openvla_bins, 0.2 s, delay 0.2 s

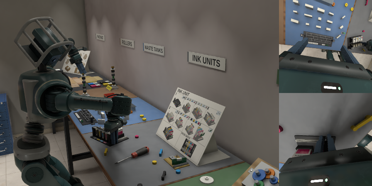R -135 263 1635, 3 96 27, -52 24 -82, 14. L -379 -141 2013, 40 89 23, 36 8 -93, 110. Base. Camera 703, -4 -96 -27

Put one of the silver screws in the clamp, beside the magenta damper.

128 128 128 128 128 128 21 128 128 128 128 128 128 255 128 128 128
